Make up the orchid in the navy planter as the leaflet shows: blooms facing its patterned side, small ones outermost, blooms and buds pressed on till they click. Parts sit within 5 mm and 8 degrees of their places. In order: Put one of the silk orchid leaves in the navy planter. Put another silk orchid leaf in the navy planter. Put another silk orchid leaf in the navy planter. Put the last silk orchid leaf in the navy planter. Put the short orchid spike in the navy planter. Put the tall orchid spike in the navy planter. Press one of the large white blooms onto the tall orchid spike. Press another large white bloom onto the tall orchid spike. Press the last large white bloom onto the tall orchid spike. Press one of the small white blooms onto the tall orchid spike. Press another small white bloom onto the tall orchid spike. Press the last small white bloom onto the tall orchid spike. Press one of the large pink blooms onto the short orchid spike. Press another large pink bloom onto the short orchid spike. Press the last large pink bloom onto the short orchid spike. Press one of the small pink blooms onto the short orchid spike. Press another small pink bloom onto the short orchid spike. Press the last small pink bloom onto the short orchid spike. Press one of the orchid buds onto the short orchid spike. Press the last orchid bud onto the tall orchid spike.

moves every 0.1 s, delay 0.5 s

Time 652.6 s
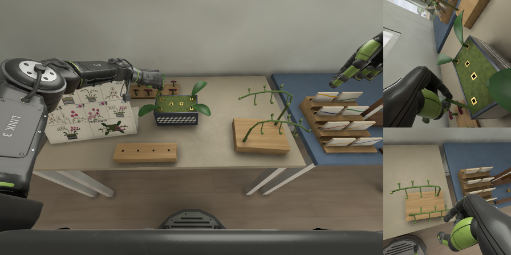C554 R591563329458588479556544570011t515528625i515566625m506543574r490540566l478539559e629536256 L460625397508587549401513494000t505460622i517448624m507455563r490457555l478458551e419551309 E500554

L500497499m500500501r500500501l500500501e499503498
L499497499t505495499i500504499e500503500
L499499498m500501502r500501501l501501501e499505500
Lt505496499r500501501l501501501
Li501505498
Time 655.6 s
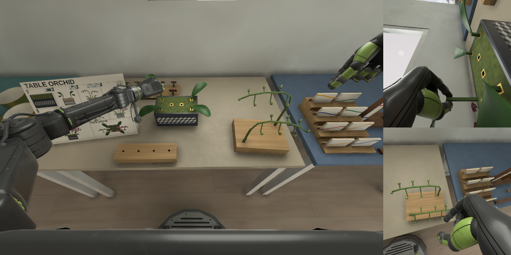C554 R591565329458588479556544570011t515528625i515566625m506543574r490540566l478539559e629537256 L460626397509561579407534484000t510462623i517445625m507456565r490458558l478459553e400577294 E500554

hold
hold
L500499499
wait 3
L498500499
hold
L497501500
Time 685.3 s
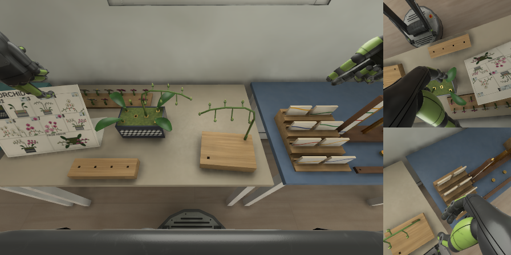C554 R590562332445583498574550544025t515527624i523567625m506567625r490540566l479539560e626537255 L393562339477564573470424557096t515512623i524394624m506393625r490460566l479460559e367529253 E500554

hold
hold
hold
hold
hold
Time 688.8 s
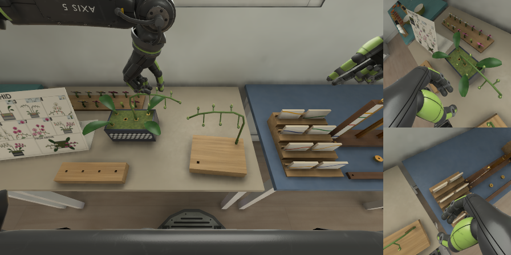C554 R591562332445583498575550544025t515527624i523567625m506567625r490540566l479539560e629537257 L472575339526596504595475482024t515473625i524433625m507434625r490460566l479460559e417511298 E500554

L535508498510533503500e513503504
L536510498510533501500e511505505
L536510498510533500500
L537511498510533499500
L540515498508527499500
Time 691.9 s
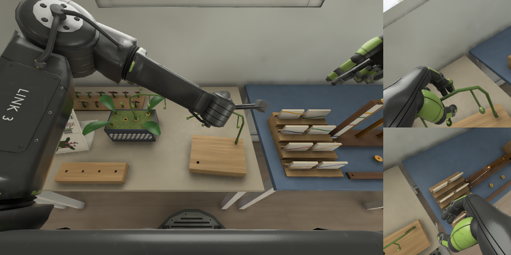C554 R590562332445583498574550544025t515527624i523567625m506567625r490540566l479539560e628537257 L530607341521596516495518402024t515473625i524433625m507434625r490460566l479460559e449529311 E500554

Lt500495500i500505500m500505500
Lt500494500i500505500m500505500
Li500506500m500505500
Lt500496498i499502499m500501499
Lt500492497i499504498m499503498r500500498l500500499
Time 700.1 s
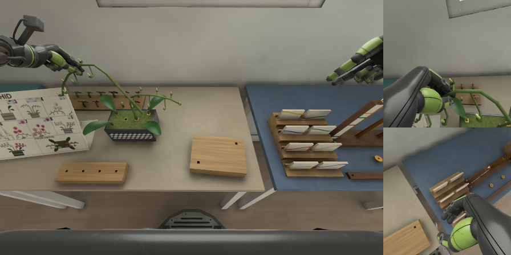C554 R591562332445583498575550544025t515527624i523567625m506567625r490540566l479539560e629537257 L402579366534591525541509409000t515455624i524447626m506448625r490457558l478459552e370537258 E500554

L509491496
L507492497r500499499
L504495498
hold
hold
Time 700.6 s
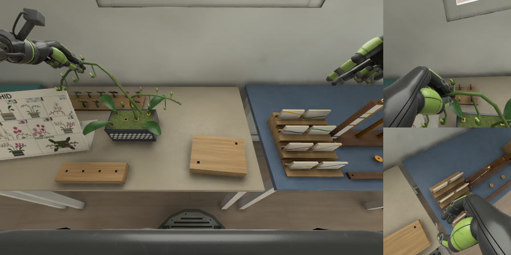C554 R591562332445583498575550544025t515527624i523567625m506567625r490540566l479539560e629537257 L406575364534591525541510409000t515455624i523448625m506448625r490457557l478458551e370536258 E500554

hold
L505494497
L510490495
L514487494
L515487494
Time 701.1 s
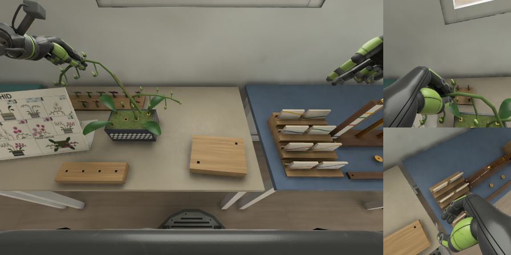C554 R591562332445583498575550544025t515527624i523567625m506567625r490540566l479539560e629537257 L409572363534591525541509409000t515455624i524448625m506448625r490457556l478458551e370535259 E500554

L515487494t501495498i499503499m500503499
L515487494r500501501l501501501
L516486495t501494498r500501502
L516486496t501492497i499504498m500504498r500501501
L516487495t501491497i499505498
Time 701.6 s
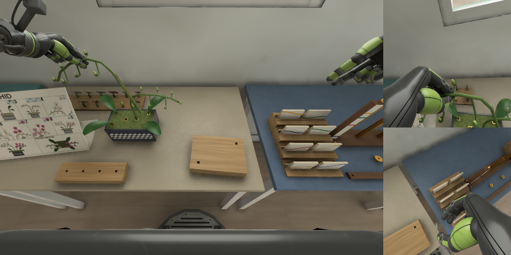C554 R591562332445583498575550544025t515527624i523567625m506567625r490540566l479539560e629537257 L413569362534591525541509409000t515455624i524448626m506448625r490457556l478458551e371534259 E500554

L515487495t501490497m500505498r499499499l500499499
L511485496t501489496i499506498
L506483498
L502482499m499505497r500500499
L501481499
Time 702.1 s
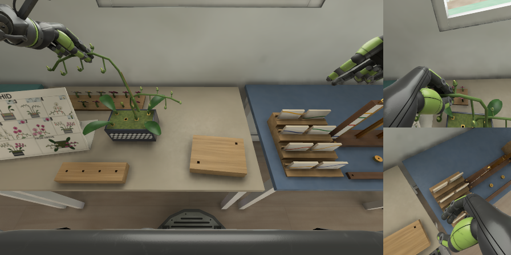C554 R591562332445583498575550544025t515527624i523567625m506567625r490540566l479539560e629537257 L421563360534591525541510409000t515456624i523448626m506449625r490458557l479459552e372530261 E500554

L500481499
L500481499
L500482498
L501485498
L501490499
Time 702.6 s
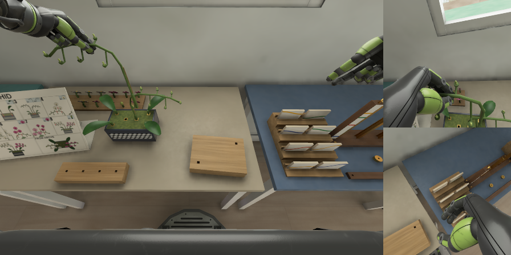C554 R591562332445583498575550544025t515527624i523567625m506567625r490540566l479539560e629537257 L426555359534591525541510409000t515455624i524448625m507449625r490457556l478458551e374527263 E500554

hold
L499499499
hold
hold
hold
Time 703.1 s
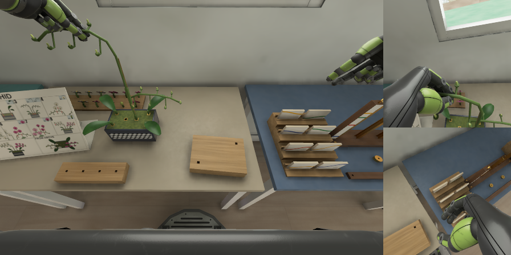C554 R591562332445583498575550544025t515527624i523567625m506567625r490540566l479539560e629537257 L427546358534591525541509409000t515455624i524448625m506449625r490457556l478458551e375524264 E500554

L499499499
hold
hold
hold
L491499498500499500500
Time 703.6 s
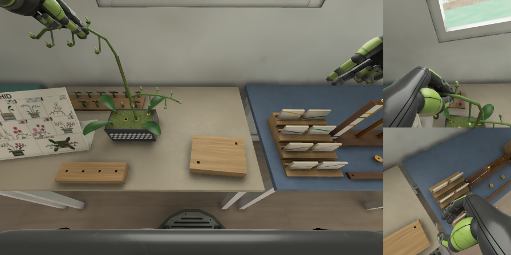C554 R591562332445583498575550544025t515527624i523567625m506567625r490540566l479539560e629537257 L427545359534591525541509409000t515455624i524448625m506449625r490457556l478458551e375524264 E500554

L482498499500498500500e496503493
L475498499501497500500e495504491
L473499499501497500500e495505491
L472502500500497500500
L476505503500497500500
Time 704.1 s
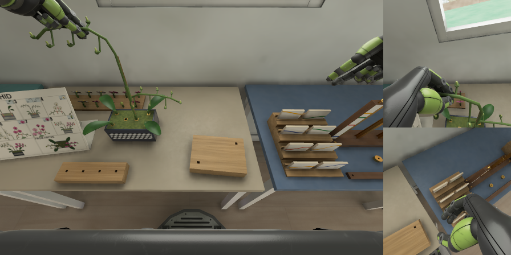C554 R591562332445583498575550544025t515527624i523567625m506567625r490540566l479539560e629537257 L426545359534591525541509409000t515455624i524448625m506449625r490457556l478458551e375524264 E500554

L482513507500497500500
L487520511501497500500t501491497i498505498m500504498
L489523511t500495498i499503499m500502499
L491523509500498500500t500496499i499502499r500501501l501501501
L495522505r500501502l501501502
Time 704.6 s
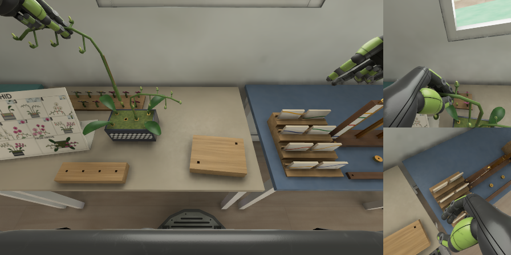C554 R591562332445583498575550544025t515527624i523567625m506567625r490540566l479539560e629537257 L414545359533591527545510411000t515455624i524448625m506449625r490457556l478458551e373526259 E500554

L498523501
L500524498r500500502l500500502
L500524498
L500524499t500494498i499503499
L500523499t500493498i499504499m500503499
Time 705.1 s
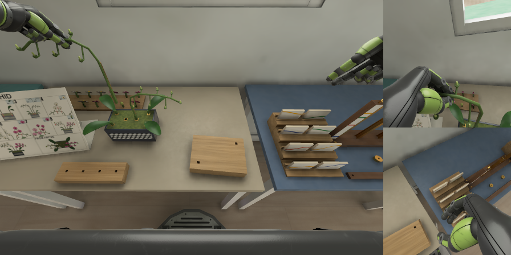C554 R591562332445583498575550544025t515527624i523567625m506567625r490540566l479539560e629537257 L407556364532590528549510414000t515456624i524448626m506449625r490457556l478458551e372530260 E500554

L501520498t501492497m500504498r500500499l501500499e499503499
L501517498i499505498r500500498e500501500
L500508499r500499498l500499498
L500502499m499504498r500499498
Lt500495498i499503499m499503499
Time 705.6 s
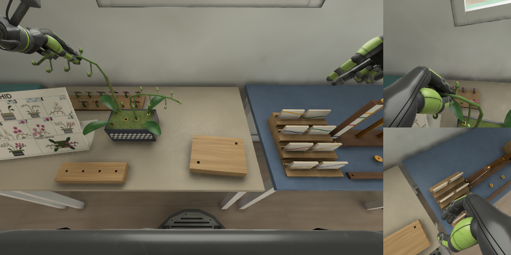C554 R591562332445583498575550544025t515527624i523567625m506567625r490540566l479539560e629537257 L406569365531591529550510414000t515456625i524447625m506448625r490458559l478459554e371535260 E500554

Lr500501501l501501501
Lr500501502
Ll501501502
L500500499
L499502499r500500501
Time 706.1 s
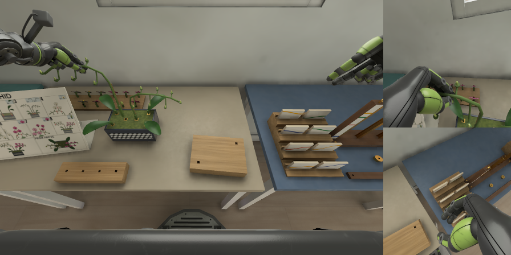C554 R591562332445583498575550544025t515527624i523567625m506567625r490540566l479539560e629537257 L406577365531591529550510414000t515455624i524448625m507448625r490457557l478458552e370536260 E500554

L499503500501500499500
L499503500t500493498
L499503500500499499500t501492497i499504498m500504498r500500499l500500499
L499503499r500499498l500499498
L500503499500500499500
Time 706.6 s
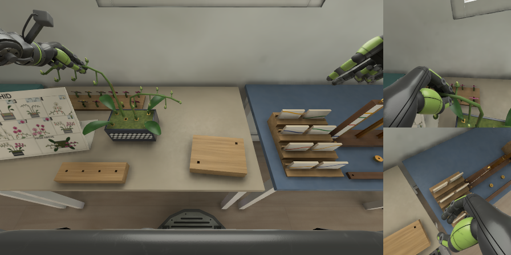C554 R591562332445583498575550544025t515527624i523567625m506567625r490540566l479539560e629537257 L406577365531591529550510414000t515456624i524448625m506448625r490458559l479459553e370536260 E500554

L500503499r499499498
L499503500500500499500t500494498i499503499m500503498
Lt500496499m500502499r500501500l500500501
L500499499r500501502
Ll501501502
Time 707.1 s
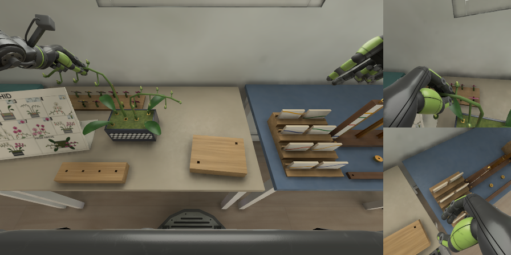C554 R591562332445583498575550544025t515527624i523567625m506567625r490540566l479539560e629537257 L406579366532590529551510414000t515455624i524448625m506449625r490458558l478459553e370537260 E500554

hold
Lr500500501
Lt500494498
L501498499t500493498i499504499m499504498
Lt501492497r500500499l500500499
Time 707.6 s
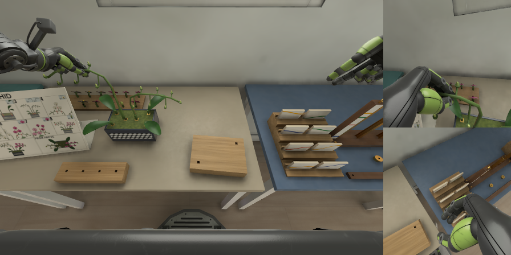C554 R591562332445583498575550544025t515527624i523567625m506567625r490540566l479539560e629537257 L406581366534590529551509414000t515456624i524448625m507448625r490458557l478458552e370537260 E500554

Lr500499498l500499498
hold
hold
L500500498501499500500r500500499
L499501497501497500500
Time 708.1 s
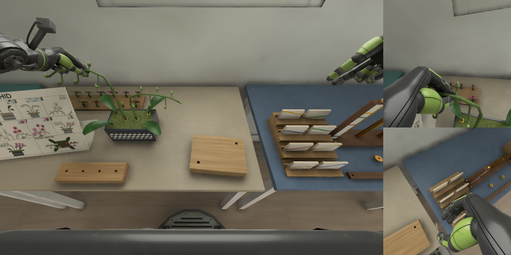C554 R591562332445583498575550544025t515527624i523567625m506567625r490540566l479539560e629537257 L406581366534590529551509414000t515456624i524448625m507448625r490458559l479459554e370537260 E500554

L499501496500497500500
L500501496500497500500t500494499m500503499
L500501498t500496499i499503499m500502499r500500501l500500501
L500502499r500500502
Ll501501502
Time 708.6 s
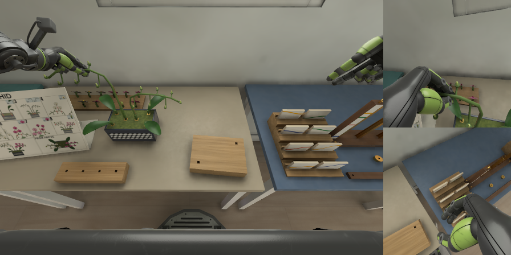C554 R591562332445583498575550544025t515527624i523567625m506567625r490540566l479539560e629537257 L406581366533589530551509415000t515455624i524447626m506449625r490457557l478459552e370537260 E500554

L500501498t501494498m500503499
L500502498t501493497i499504498m500504498l501500500
L500503499t501492497r500500499
L500502499i499505498r500500498l500499498
L500502499
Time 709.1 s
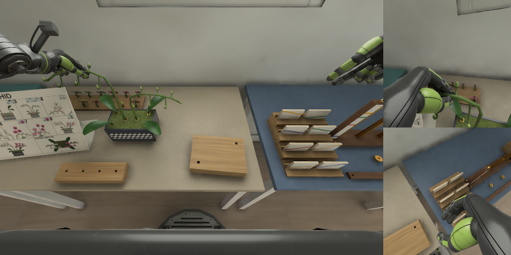C554 R591562332445583498575550544025t515527624i523567625m506567625r490540566l479539560e629537257 L406582365532589531555510417000t515456625i524447626m506448625r490458558l478459552e370538260 E500554

Lt500494498i499504499
Lt500496499i499503499m500502499
Lr500500501l500501501
Lr500500502l500501502
L499499499500500499500
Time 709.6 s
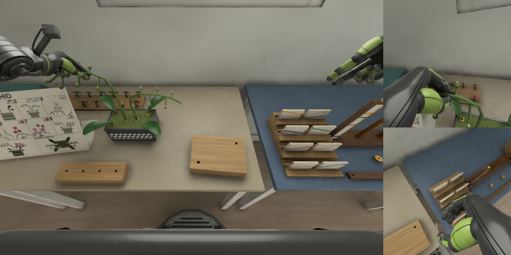C554 R591562332445583498575550544025t515527624i523567625m506567625r490540566l479539560e629537257 L406583365532589531554510417000t515455624i524448625m506448625r490458558l479459553e370538260 E500554

L496500499500501498500
L493502499501502497500
L491504499501502496500t501494498m500503499
L490505499501502496500
L493509499501502497500t501493498
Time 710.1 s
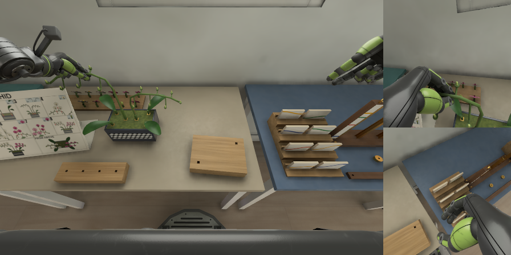C554 R591562332445583498575550544025t515527624i523567625m506567625r490540566l479539560e629537257 L406584365532589531554510417000t515456625i524448625m506448625r490458558l478459552e370538260 E500554

L497514499t500492497i499504498m499504498r500500499l500500499
L499516499t500495498i499503499m499503498
L500515499t500494498
L501511499t501493498i499504499m500504498
L501508499t501494498i499503499m500503499
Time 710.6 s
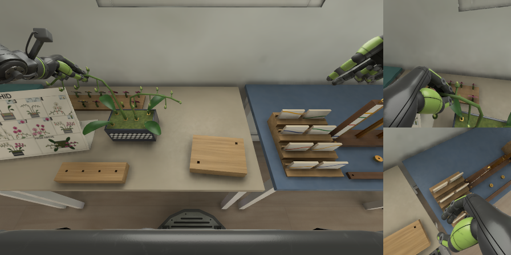C554 R591562332445583498575550544025t515527624i523567625m506567625r490540566l479539560e629537257 L402586365538587531552507415000t515456624i524447625m507448625r490458559l478459553e369540257 E500554

Lt500498499i500501499m500501499
Lt500501500i500499500m500499500
Lt500504500i500497500m500497500
Lt500505500i500495500m500495500
Lt500515500i501486500m500487500r500502503l500500502
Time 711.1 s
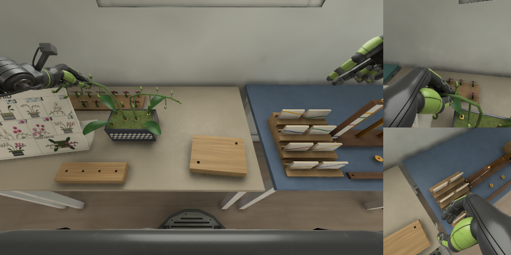C554 R591562332445583498575550544025t515527624i523567625m506567625r490540566l479539560e629537257 L401594365539587531552507415000t515455624i523447626m506448625r490458558l478459553e369542257 E500554

Lt500514500i500489500r500503504
Lr500501506l501501505
Lm500497500
Lr500499503l501501504
L499498498r500500502
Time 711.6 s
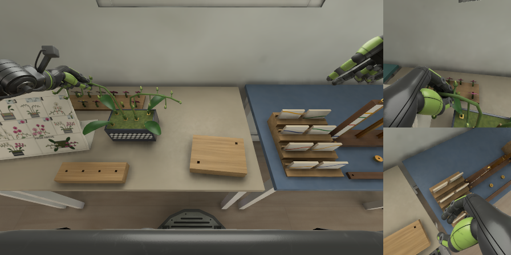C554 R591562332445583498575550544025t515527624i523567625m506567625r490540566l479539560e629537257 L401595365539587531552507415000t515457624i524445626m506446625r490458558l478459553e369542258 E500554

L498495497r499500502
L496490496l500500501
L493484494m500499500r500500501
L492481493
L492480493
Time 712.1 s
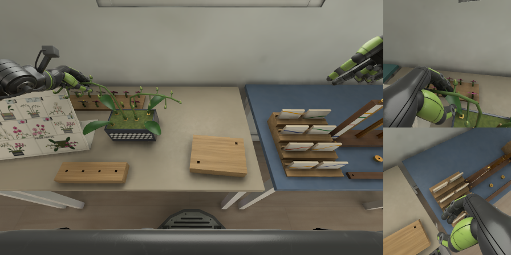C554 R591562332445583498575550544025t515527624i523567625m506567625r490540566l479539560e629537257 L401595365539587531552507415023t515472624i524434625m506434625r490460564l479461558e369542258 E500554

L493480494
L496482496
L499485498
L500491499
hold
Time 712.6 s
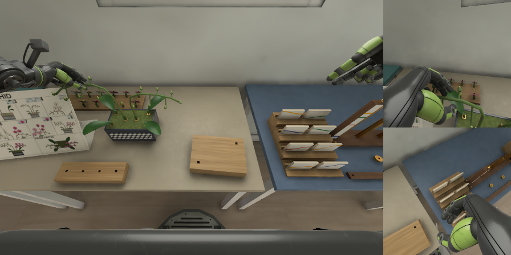C554 R591562332445583498575550544025t515527624i523567625m506567625r490540566l479539560e629537257 L399589363539587531552507415024t515472624i524434625m506433625r490460566l479461559e368543254 E500554

hold
hold
L500490499
L500481499
L500477499
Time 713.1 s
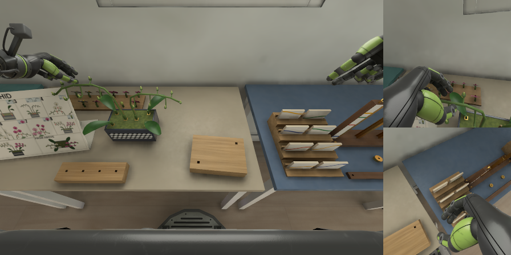C554 R591562332445583498575550544025t515527624i523567625m506567625r490540566l479539560e629537257 L397582362539587531552507415024t515472624i524434625m506433625r490460566l479461560e367543252 E500554

L500479499
L500486499
hold
hold
hold
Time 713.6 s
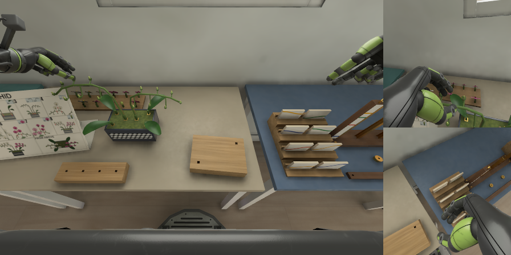C554 R591562332445583498575550544025t515527624i523567625m506567625r490540566l479539560e629537257 L397577362539586531552507415024t515472624i524434625m506433625r490460566l479461560e367542252 E500554

B501502500
B505507500
B510514500
B515521500
B519529500
B524536500
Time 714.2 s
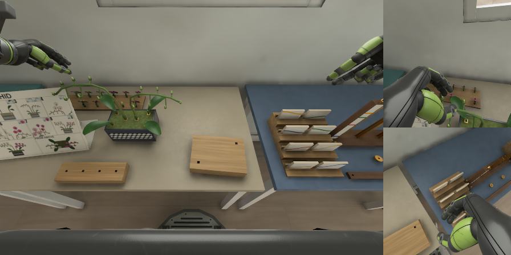C554 R591562332445583498575550544025t515527624i523567625m506567625r490540566l479539560e629537257 L397572362539587531552507415024t515472624i524434625m506433625r490460566l479461560e368541252 E500554

B528542500
B531546500
B534550499
B536554499
L500499500 B538557500
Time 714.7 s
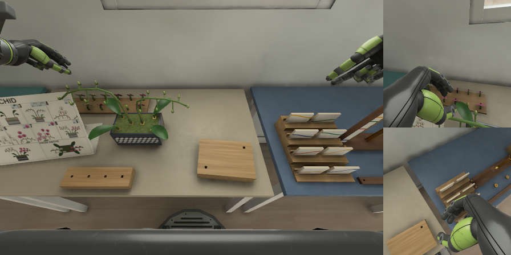C554 R590562332445583498574550544025t515527624i523567625m506567625r490540566l479539560e630537256 L396572362539587531552507415024t515472624i524434625m506433625r490460566l479461560e368541251 E500554

B539558500
B540559500
B539558500
B538557500
B537555499
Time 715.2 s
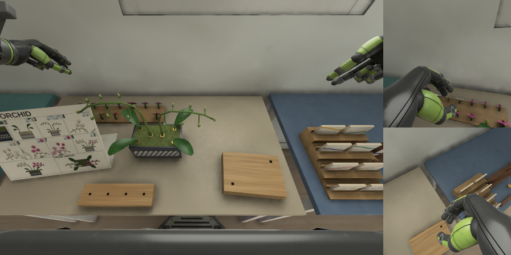C554 R591562332445583498574550544025t515527624i523567625m506567625r490540566l479539560e632537255 L397572362539587531552507415024t515472624i524434625m506433625r490460566l479461560e370541250 E500554

B535551499
B531547500
B528542500
B524537500
B520530500
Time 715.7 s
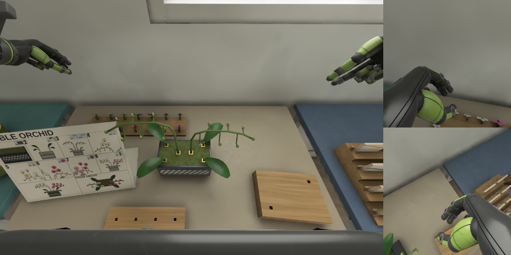C554 R591562332445584498575550544025t515527624i523567625m506567625r490540566l479539560e630537257 L397573362540587531552507415024t515472624i524434625m506433625r490460566l479461560e368541252 E500554

B516523500
B511516500
B506509500
hold
hold
